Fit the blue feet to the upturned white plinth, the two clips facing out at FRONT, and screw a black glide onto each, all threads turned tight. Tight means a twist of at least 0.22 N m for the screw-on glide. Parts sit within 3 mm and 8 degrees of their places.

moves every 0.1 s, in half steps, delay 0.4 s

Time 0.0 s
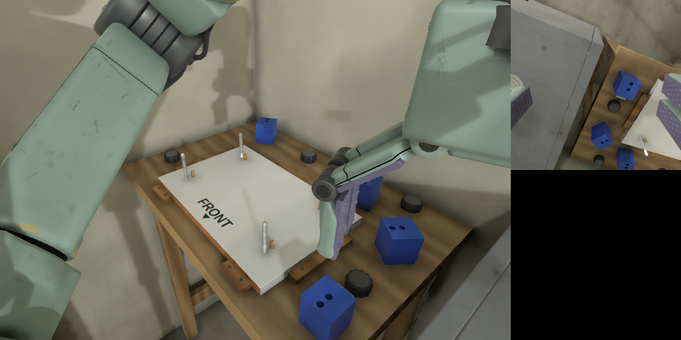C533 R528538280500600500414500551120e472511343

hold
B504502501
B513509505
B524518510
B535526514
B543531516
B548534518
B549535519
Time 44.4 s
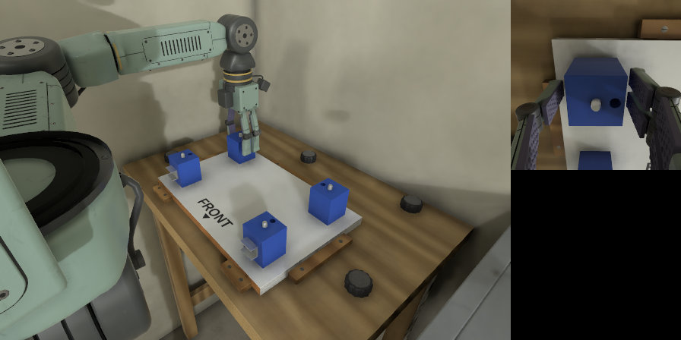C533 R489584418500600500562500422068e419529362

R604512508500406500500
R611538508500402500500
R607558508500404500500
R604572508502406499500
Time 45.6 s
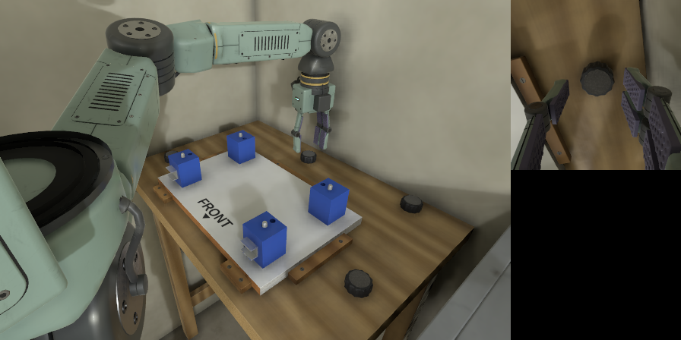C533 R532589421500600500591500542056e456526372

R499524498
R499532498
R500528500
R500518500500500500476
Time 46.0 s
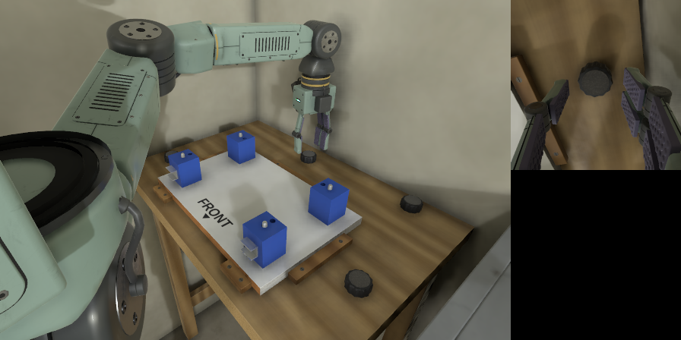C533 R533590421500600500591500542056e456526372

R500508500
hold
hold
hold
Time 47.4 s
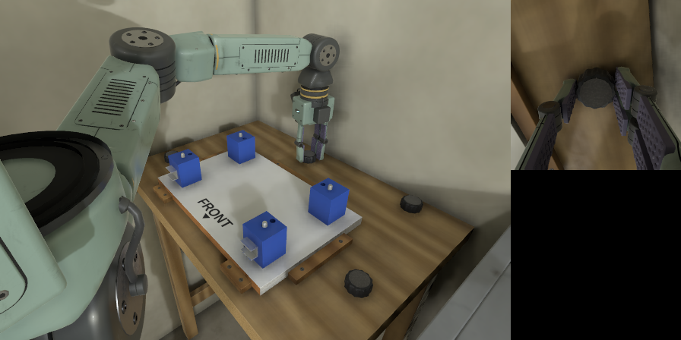C533 R532596421500600500591500542038e456529373

R476458499500476500500
R452438495500456500500
R422422493500432500500
R400420492498412501500e417458470
R390432491497402499500e411472468
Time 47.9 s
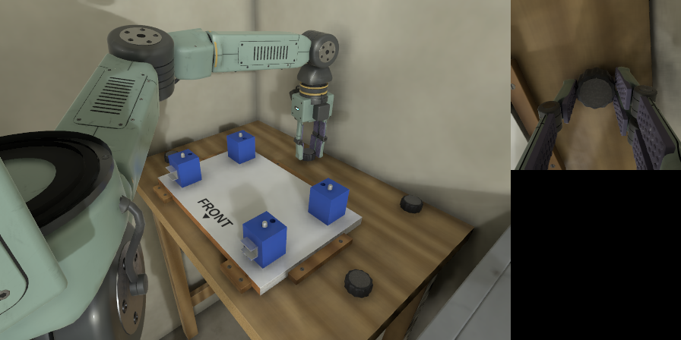C533 R532595421500600500590500544038e455528373

R389450492497400499500e410494470
R396472492498406501500e419500469
R403490493498414501500
R433498495498440501500
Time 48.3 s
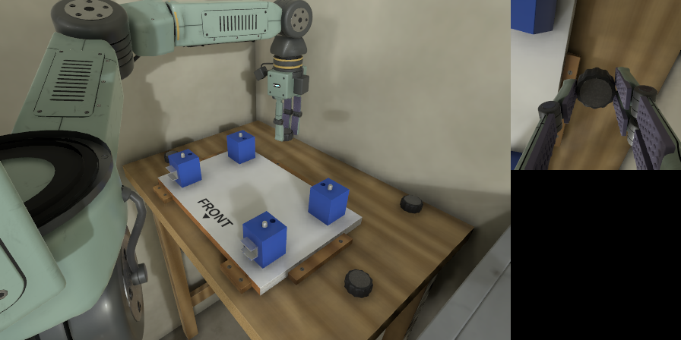C533 R514577419500600501552499586038e442518368

R466502498498470501500
R488506500498488501500
R497506499
hold
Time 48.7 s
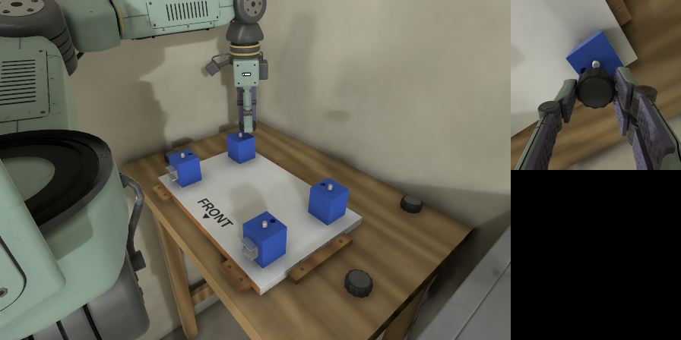C533 R492572418500600500488500599038e424516360

hold
hold
R500504500
R499506503
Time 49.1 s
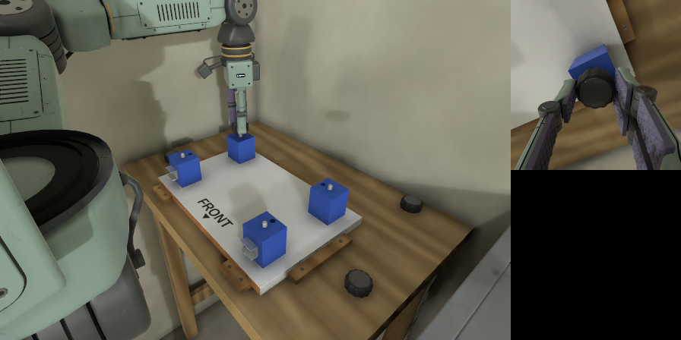C533 R489573417500600499479501598038e421516358

R499508503
R500510500
R499510498
R500508500502506499500
R500504500500536500500
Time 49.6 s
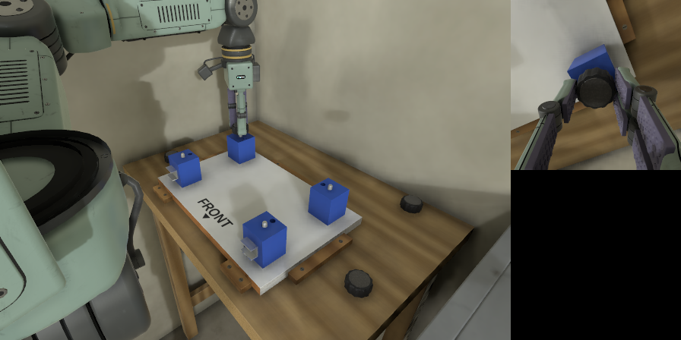C533 R489574418500600499479501598038e421516359

R500502500501570502500
R500502500501596502500
R500502500500612500500
R500502500500618500500
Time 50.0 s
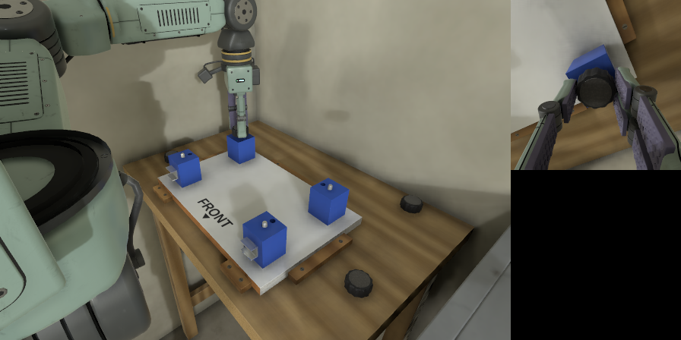C533 R489575418501600500484500599038e421517359

R500502500500620500500
R500502500500620500500
R500502500500620500500e494530506
R500502500500622500500
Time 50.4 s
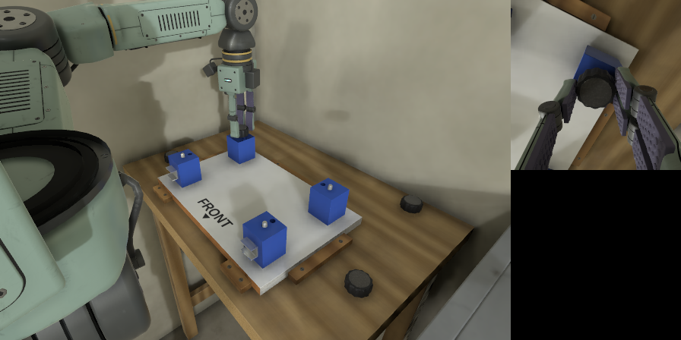C533 R489575417500600500554500584038e420520360

R500502500500620500500
R500502500500622500500
R500502500500622500500
R500502500500618500500
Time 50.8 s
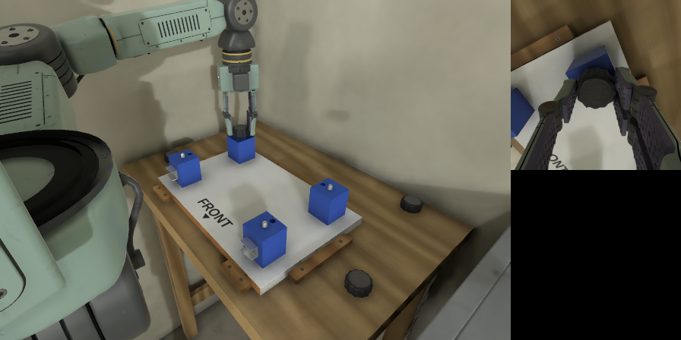C533 R489576417500600500599500511038e419526361

R500502500500618500500
R500502500500618500500e500498500
R500502500500620500500e502490499
R500502500500622500500
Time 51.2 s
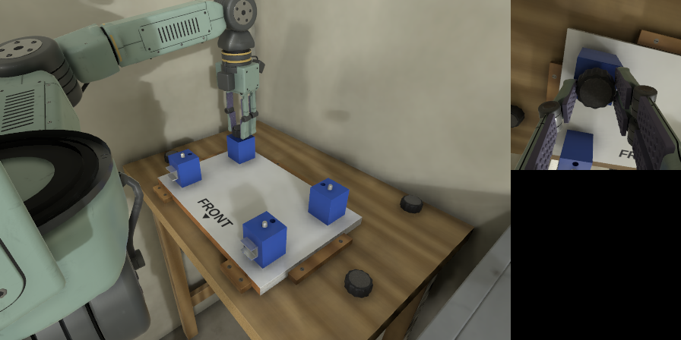C533 R489576417500600500570500429038e419530362

R500502500500622500500
R501502502500620500500
R501502502501622502500e501488497
R501502502501620502500
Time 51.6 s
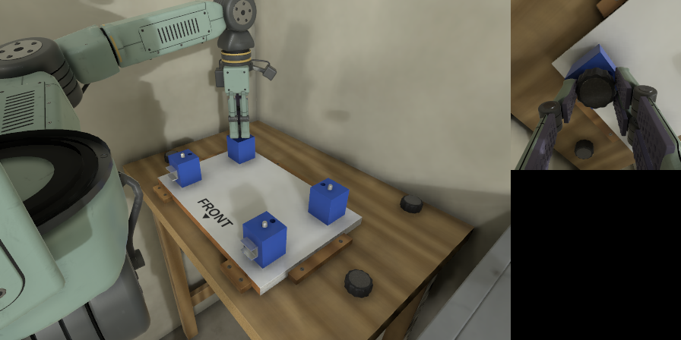C533 R489576417500600500501500400038e419530362

R500502500500620500500
R500502500500620500500
R500502500500616500500
R500502500500602500500
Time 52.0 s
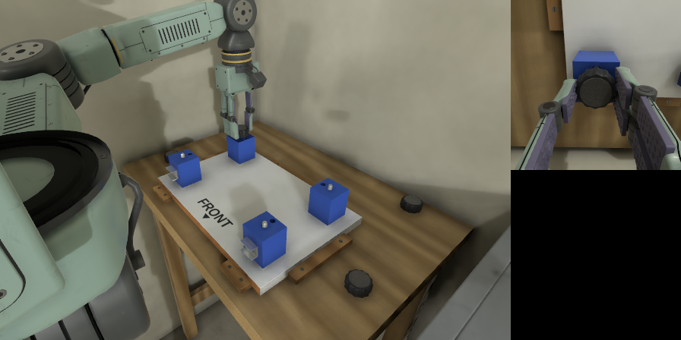C533 R489576418500600500416500446038e419531363

R500502500500584500500
R500502500500550500500
hold
hold
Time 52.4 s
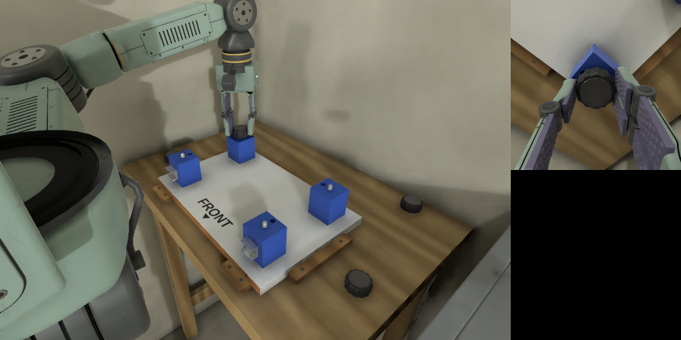C533 R489576418500600500402500520038e419533363

R500502500500500500500
R500502500500494500511
R500502500500464500500
R500500500500430500500e497470492
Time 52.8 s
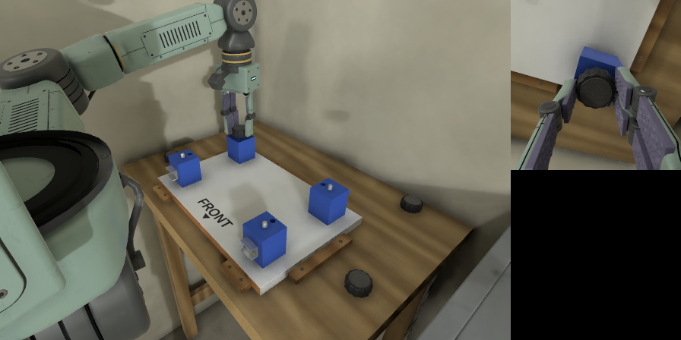C533 R489576418500600500417500556038e419534363

R500498500500404500500e500452488
R500496500500388500500
R500500500500382500500
R500500500500380500500
R500500500500380500500
